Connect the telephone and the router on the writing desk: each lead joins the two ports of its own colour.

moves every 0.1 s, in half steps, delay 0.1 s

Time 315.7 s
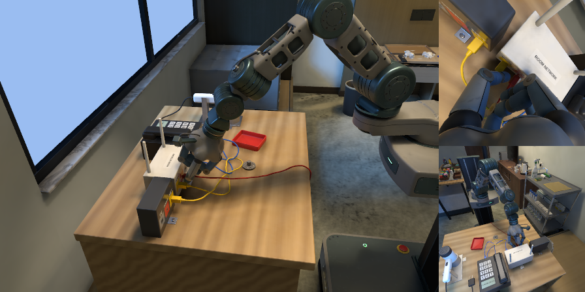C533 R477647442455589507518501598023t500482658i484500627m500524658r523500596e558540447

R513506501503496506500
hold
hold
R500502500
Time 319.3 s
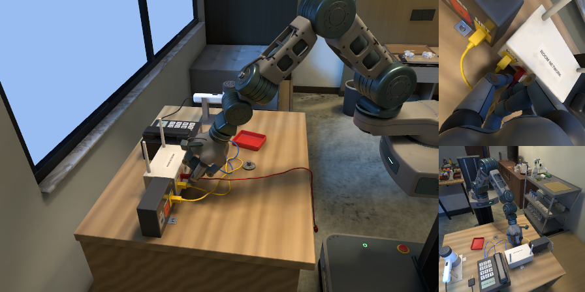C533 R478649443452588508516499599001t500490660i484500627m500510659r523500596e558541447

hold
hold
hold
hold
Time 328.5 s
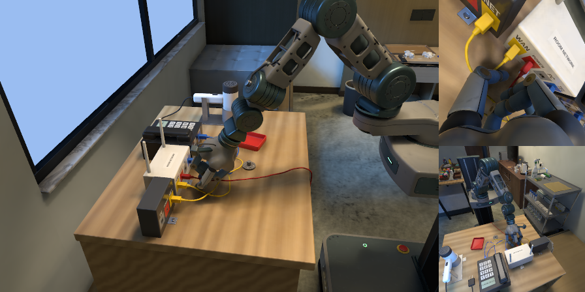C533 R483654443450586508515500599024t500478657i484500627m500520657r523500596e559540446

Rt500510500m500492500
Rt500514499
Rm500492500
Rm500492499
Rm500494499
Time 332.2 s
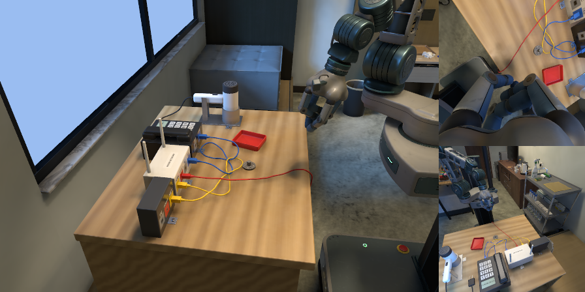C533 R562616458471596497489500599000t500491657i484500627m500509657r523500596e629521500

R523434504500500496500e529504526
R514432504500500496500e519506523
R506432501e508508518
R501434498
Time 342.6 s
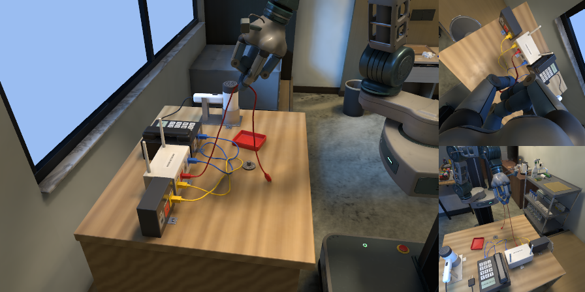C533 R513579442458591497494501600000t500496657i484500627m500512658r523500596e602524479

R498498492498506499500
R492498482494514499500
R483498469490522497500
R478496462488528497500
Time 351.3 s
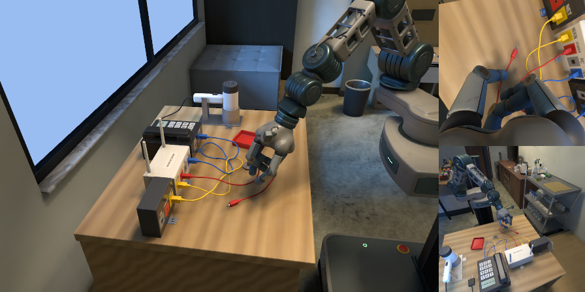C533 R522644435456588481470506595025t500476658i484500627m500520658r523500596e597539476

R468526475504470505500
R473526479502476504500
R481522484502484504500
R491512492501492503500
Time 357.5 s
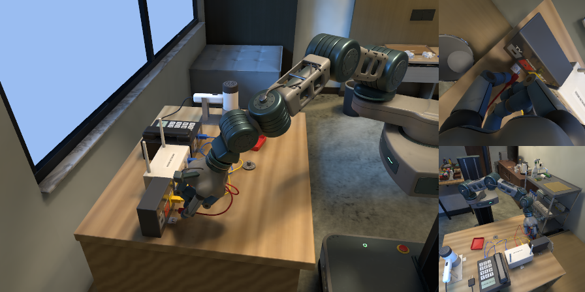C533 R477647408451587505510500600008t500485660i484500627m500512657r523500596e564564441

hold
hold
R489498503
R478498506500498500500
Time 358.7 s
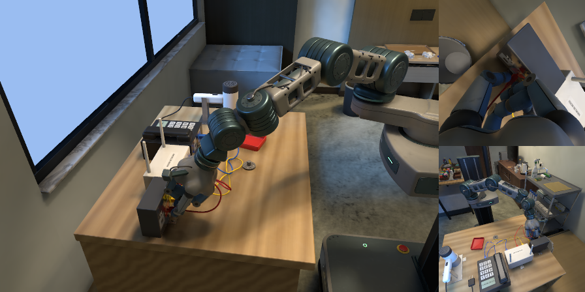C533 R471647409451587504508500600008t500484660i484500627m500511657r523500596e560566441

hold
hold
hold
hold
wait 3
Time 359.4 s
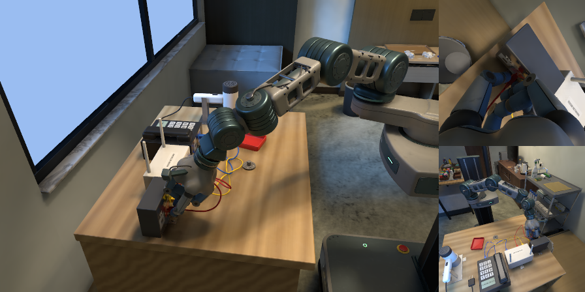C533 R471647409451587504508500600008t500484660i484500627m500511657r523500596e560566441

hold
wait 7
Rt500487499m500508500
Rt500488498
Rt500488497
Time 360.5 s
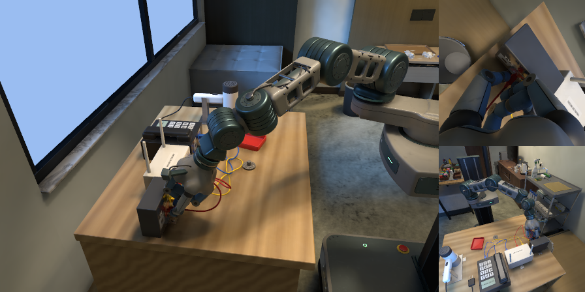C533 R470647410451587504509500600014t500479659i484500627m500512656r523500596e560566441

Rt500492498m500509500
Rt500499500m500504501
Rt500503501
Rm500502502
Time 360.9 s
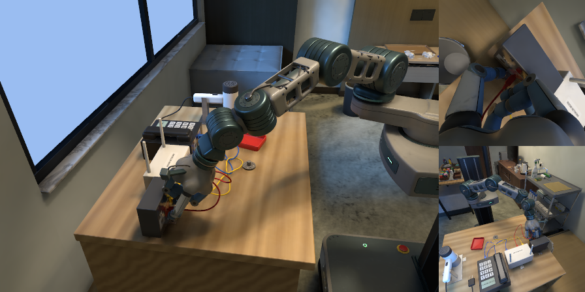C533 R470647410451587504509500600030t500470657i484500627m500520656r523500596e559567441

Rm500502503
hold
Rm500503502
hold
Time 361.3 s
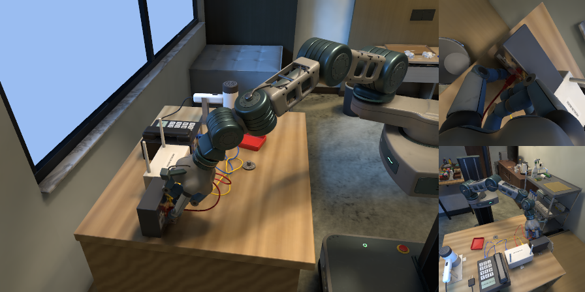C533 R470647410451587504509500600026t500474658i484500627m500519658r523500596e559567441

Rm500504500
Rm500504499
R502502501m500504499
R508504498500504500500m500504499
R516506496500508500500m500504500
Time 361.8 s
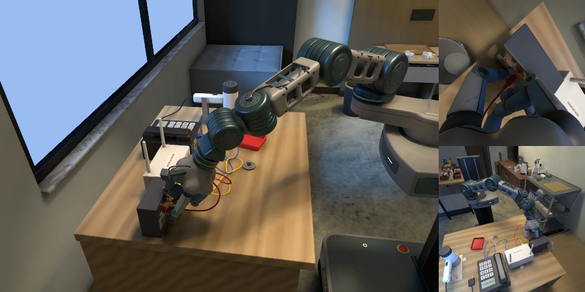C533 R470647410451587504509500600027t500474658i484500627m500520656r523500596e559567441

R523508492500510500500m500504502
R520508493500510500500m500503504
R510504494t500501500m500499502
Rm500497500
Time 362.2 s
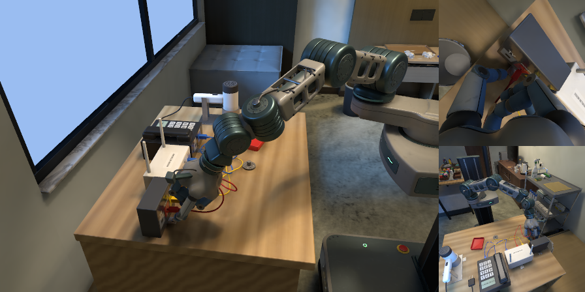C533 R474649408451587508516500599031t500474658i484500627m500523658r523500596e561566439

R500500500
Rt500501500
hold
hold
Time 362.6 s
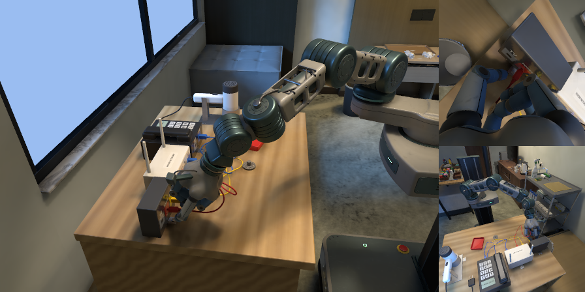C533 R474649408451587508516500599027t500475658i484500627m500521658r523500596e561567439

hold
hold
Rt500515500m500492500
hold
Rm500491500
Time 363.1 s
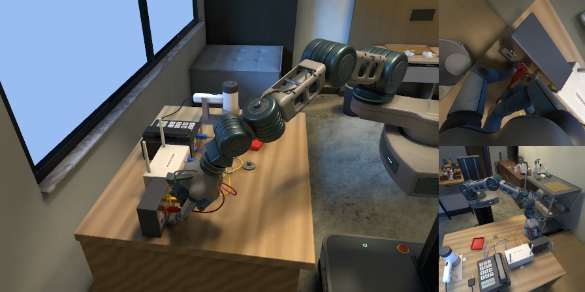C533 R474649408451587508516500599023t500478658i484500627m500520658r523500596e561566439

Rt500505499m500492498
Rt500504499
Rt500504498m500491497
Rt500505497m500488495
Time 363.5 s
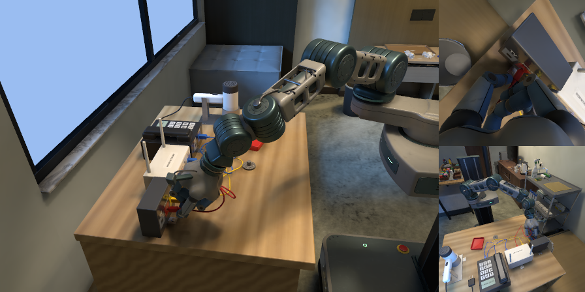C533 R474649408451587508516500599003t500490658i484500627m500512658r523500596e561567439

Rt500506496m500487495
Rm500485493
Rt500508495m500484491
Rt500509495m500484490
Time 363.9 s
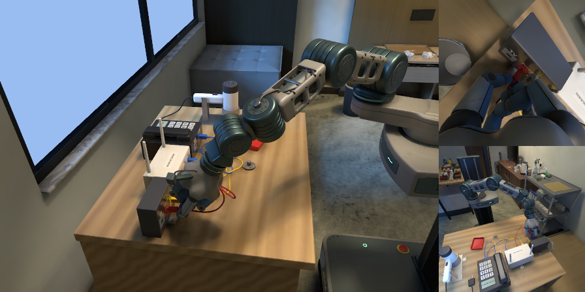C533 R474649408451587508516500599001t500489658i484500627m500509658r523500596e561566439

hold
hold
R496498502
R490498506
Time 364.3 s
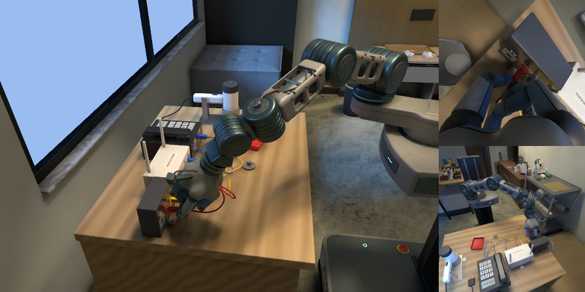C533 R474649408451587508516500599000t500489658i484500627m500508657r523500596e561567439

R486498508
R481498510t500502500m500499499
R477498512t500504500
R474500513t500506499m500498498
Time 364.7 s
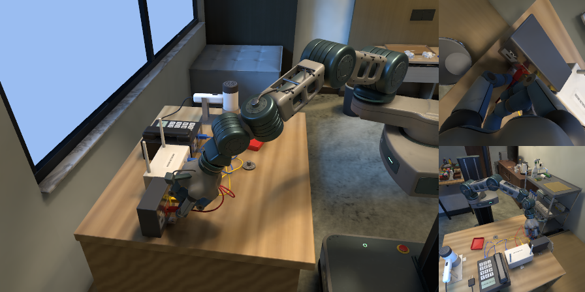C533 R473649408452587508515500599001t500489658i484500627m500509657r523500596e561567439

R473500514t500507498m500496497
Rt500507497m500493496
Rt500507496m500490495
R480494514
hold
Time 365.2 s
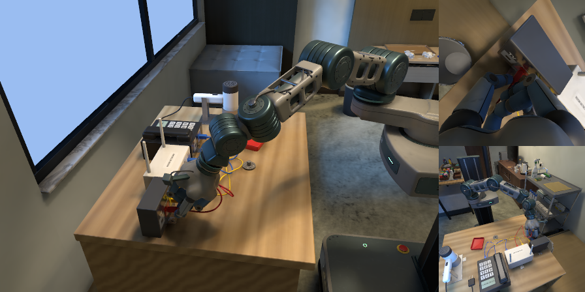C533 R473649408452588507514499599001t500491658i484500627m500511657r523500596e560567439

hold
R487496511
R492496507
R498498503
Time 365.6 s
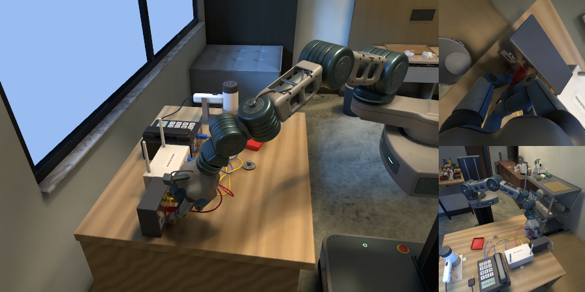C533 R473649408452588507514500599001t500490658i484500627m500510657r523500596e560567439

R502500501
R502500501
Rt500501499m500496499
R502498501t500501498m500494498
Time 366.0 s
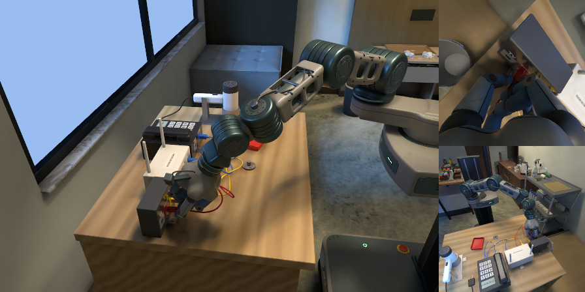C533 R473649408451587508516500599002t500490658i484500627m500510657r523500596e560567439

Rm500491497
Rt500504497m500489496
Rt500493498m500504499
Rt500488498m500509500
Rt500488497
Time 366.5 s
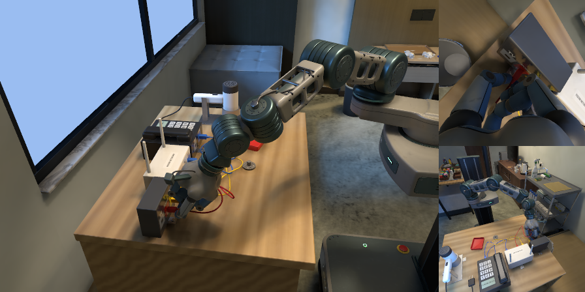C533 R473649409451587508516500599003t500487658i484500627m500509657r523500596e561567439

R500500500t500486500m500508500
Rt500495501m500506500
Rt500500502m500503500
R499500502
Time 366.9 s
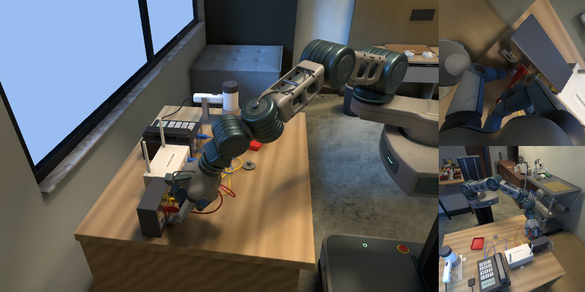C533 R473649408451587508516500599028t500472656i484500627m500519657r523500596e561567438

Rt500503501
hold
hold
hold
R507488500
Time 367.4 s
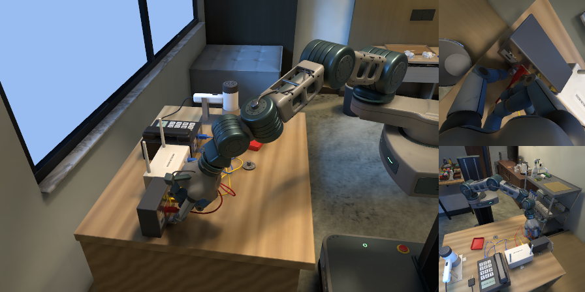C533 R473649408451587508516500599025t500475658i484500627m500520657r523500596e561567438

R514474499
R525458496
R533448496
R536444493500500496500
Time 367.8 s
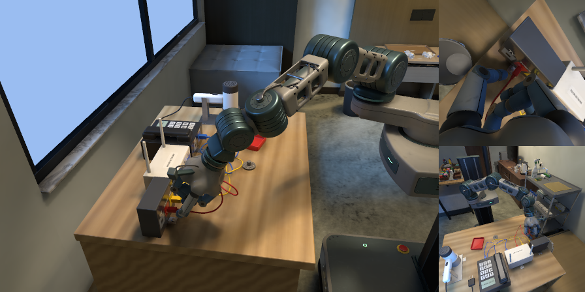C533 R476644408451587508516500599025t500475658i484500627m500520657r523500596e563563439

R539450493500500493500
R534464494500500493500
R524476498499500495500
R513490498
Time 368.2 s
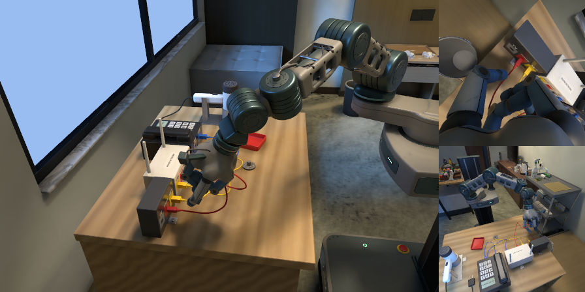C533 R483635407453588507515500599025t500475658i484500627m500520657r523500596e568555441

hold
R501500498
hold
hold
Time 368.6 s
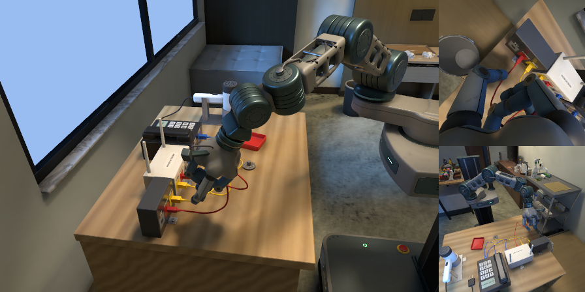C533 R485633406455589507515500599025t500475658i484500627m500520657r523500596e569554442

hold
R513488498t500495500i517500517m500509500r488500533
R530472496t500483500i551500529m500521500r445500558
R548456493t500474500i556500526m500531500r437500557e534476508
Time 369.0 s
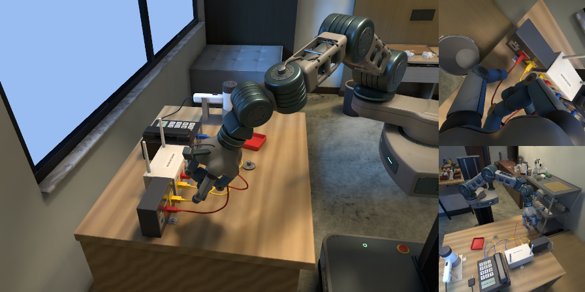C533 R487631406455589507515500599031t500473658i492500636m500523657r522500602e570553442

R555450493i545500513r440500545
R548456493i529500505m500515500r455500516
R535466495501502498500i516500502
R518484497
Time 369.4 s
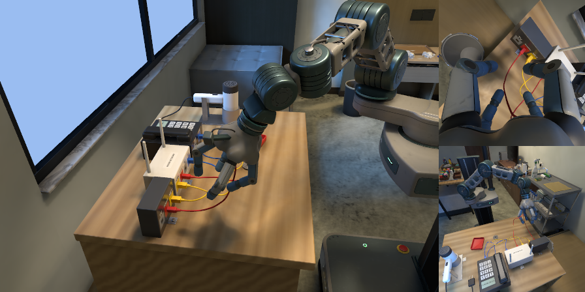C533 R497622405455589506515501599081t500450658i543500657m500550658r462500655e578547444

hold
R500500500
hold
hold
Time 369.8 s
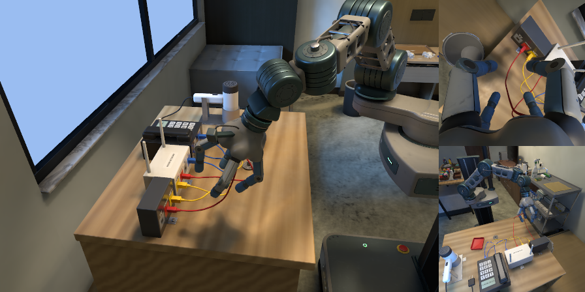C533 R499620404455589507516500599083t500449658i551500658m500551658r449500658e579546444

hold
Rt500512502i496500503m500496503r504500503
Rt500536503i493500507m500493507r512500508
Rt500558496i481500510m500481510r518500509
Rt500570480i479500507m500480507r522500507
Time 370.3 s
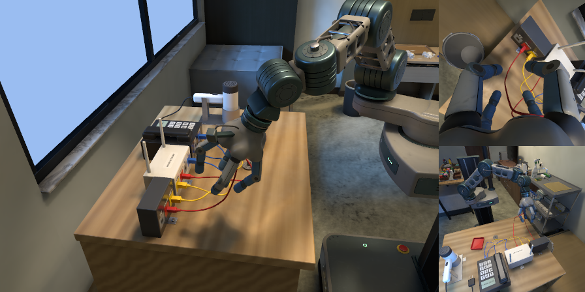C533 R499620404455589507516500599059t500469661i547500662m500547662r454500663e579546444

Rt500550479i480500504m500481504
Ri488500501
Rt500508494r509500499
Rt500506495i497500499m500494499r503500500
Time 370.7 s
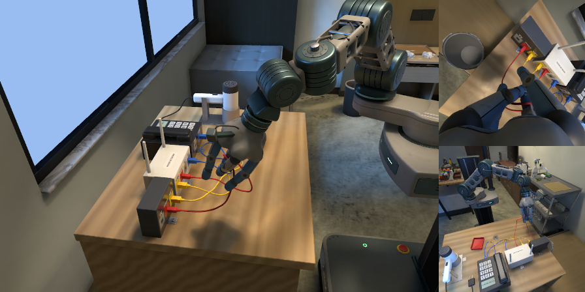C533 R499620404455589507516500599000t500522647i528500668m500535669r472500668e579546444

Rt500506495m500490498
Rt500506496
Rm500494499
R502500501m500491499
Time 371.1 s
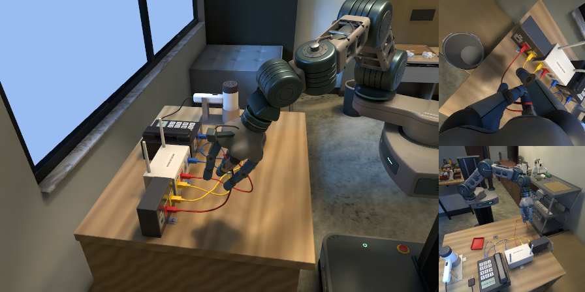C533 R499620404455589507516500599000t500522647i525500667m500534669r475500668e579546444

R505498503499500495500t500506495
R510496503498498487500t500507494
R517496507497498477500t500507494m500494499
R523494509495500472500t500506495
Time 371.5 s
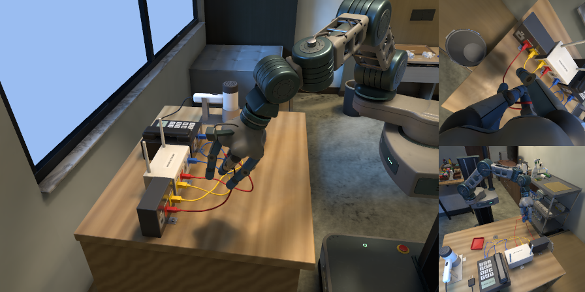C533 R501620405461592506515500599000t500522647i525500667m500536669r475500668e579546445

R525494512494500466500
R527492513493500464500m500494499
R527494513493498461500m500490499
R528494512493498461500
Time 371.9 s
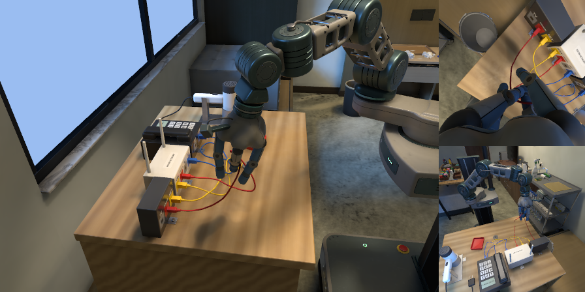C533 R507619407484599502515500599000t500523647i525500667m500536669r475500668e574545448

R524494514495500465500
R520494517496500470500t500507495m500493499
R518496513496498475500t500508493
R517498507497498482500t500510492
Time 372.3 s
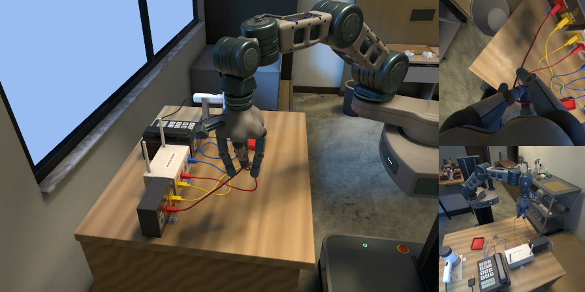C533 R512617409507600499515500599000t500522648i526500667m500535669r475500668e566548452

R511500502497500489500t500511491
R506498501t500512490i498500500
Rt500514487i497500500m500492499
Rt500515486i496500500m500490499
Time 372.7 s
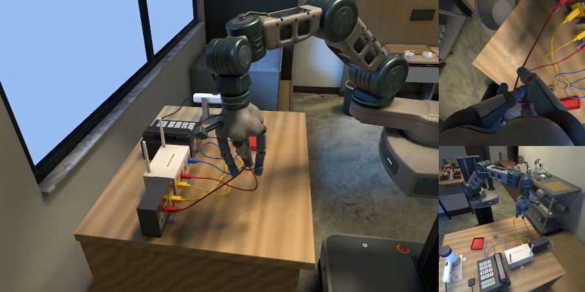C533 R514617410514599497515501599000t500524646i528500668m500538670r475500668e562544452

Rt500516485i495500499m500487498
R502500501t500516484m500486498
Rt500516483i495500499m500487498
Rt500516483i495500499m500491499
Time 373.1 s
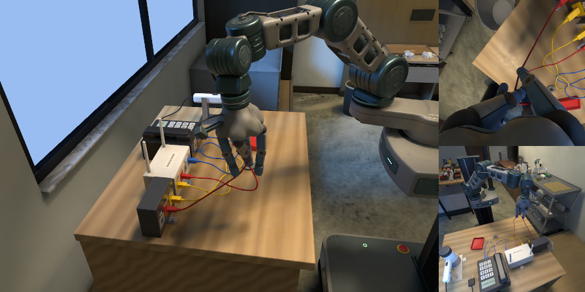C533 R514617410514599497514501599000t500526644i527500668m500539670r475500668e562544452

Rt500516483i494500499
hold
Rt500504495m500485498
Rt500490506
Rt500490506
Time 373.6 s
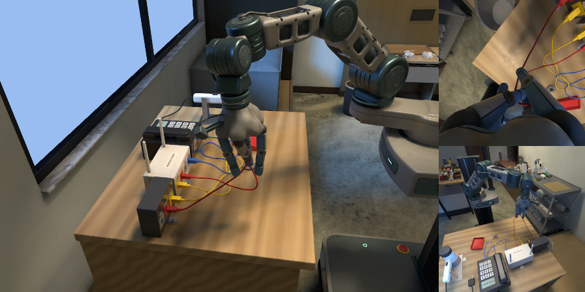C533 R514617410514599497514501599000t500526644i525500668m500539669r475500668e562544452

Rt500489505
Rt500489504
Rt500489503
Rt500488502
